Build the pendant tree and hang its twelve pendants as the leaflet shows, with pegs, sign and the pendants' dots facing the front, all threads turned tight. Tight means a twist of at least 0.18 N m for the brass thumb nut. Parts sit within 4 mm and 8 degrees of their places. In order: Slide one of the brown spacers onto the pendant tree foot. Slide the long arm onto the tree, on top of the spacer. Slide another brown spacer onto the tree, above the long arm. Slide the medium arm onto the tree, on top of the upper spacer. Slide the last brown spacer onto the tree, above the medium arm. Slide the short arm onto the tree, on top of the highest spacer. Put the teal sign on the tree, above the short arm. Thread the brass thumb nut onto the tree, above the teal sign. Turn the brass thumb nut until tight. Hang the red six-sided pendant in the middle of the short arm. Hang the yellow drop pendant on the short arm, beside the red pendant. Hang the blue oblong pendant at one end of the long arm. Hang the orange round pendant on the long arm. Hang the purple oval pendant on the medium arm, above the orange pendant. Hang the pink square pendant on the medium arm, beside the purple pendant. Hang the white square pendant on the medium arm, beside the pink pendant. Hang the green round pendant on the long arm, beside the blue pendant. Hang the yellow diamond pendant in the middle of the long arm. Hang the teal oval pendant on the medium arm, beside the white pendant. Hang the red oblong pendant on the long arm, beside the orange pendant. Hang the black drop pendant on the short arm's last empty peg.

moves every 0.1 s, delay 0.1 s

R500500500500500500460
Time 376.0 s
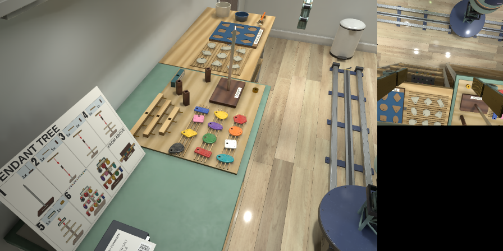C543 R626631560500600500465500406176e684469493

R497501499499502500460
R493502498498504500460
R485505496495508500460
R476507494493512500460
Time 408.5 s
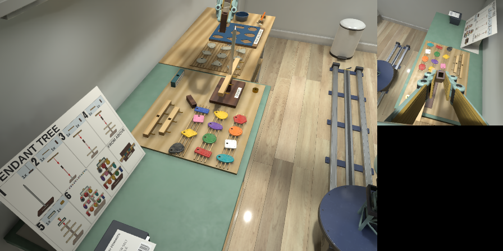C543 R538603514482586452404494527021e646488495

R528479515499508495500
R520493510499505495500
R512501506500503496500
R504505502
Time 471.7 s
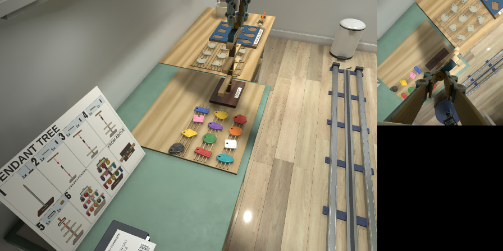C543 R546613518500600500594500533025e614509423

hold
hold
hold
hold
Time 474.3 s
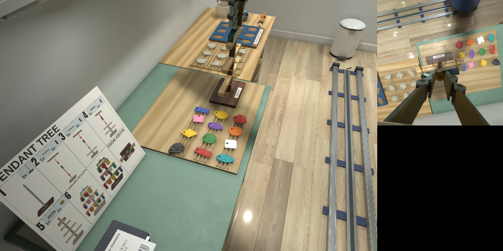C543 R546614518500600500424500435025e614509423

R500503499500544500500
R500503499499544500500
R500503499499543500500
R500503499499543500500
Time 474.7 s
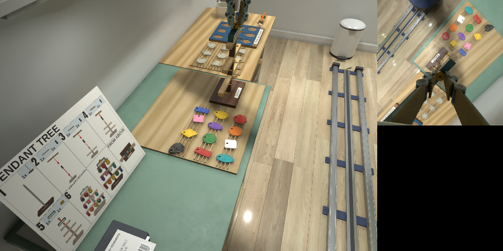C543 R546614518500600500400500491025e614509423

R500503499500543500500
R500503499500544500500
R500503499499544500500
R500503499499543500500
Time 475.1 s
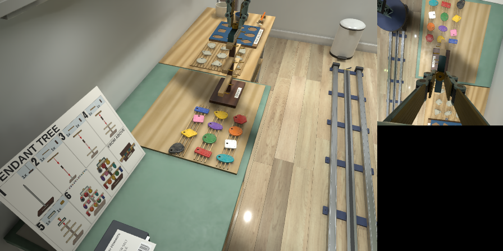C543 R546614518500600501413500550025e614509423

R500503499499543500500
R500503499500543500500
R500503499500544500500
R500503499500544500500
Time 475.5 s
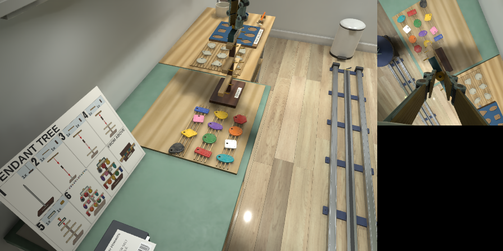C543 R546614518500600500458500591025e614509423

R500503499500544500500
R500503499499543500500
R500503499499544500500
R500503499500544500500
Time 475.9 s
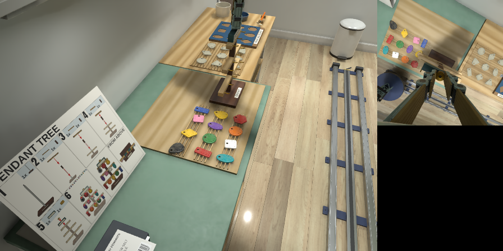C543 R546614518500600500518500598025e614509423

R500503499500539500500
R500503499500531500510
R500503499499520500508
R500503499499509500500
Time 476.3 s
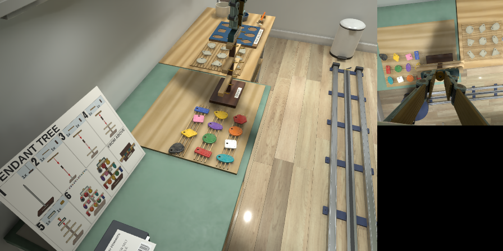C543 R546614517500600500564500577028e614509423

hold
hold
R499499500500490500500
R500500500500473500500
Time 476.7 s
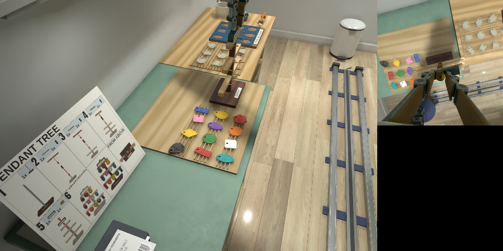C543 R546614517500600499566500575033e614509423

R500500500500461500500
R500500500500458500500
R500499500500458500500
R500500500500458500500
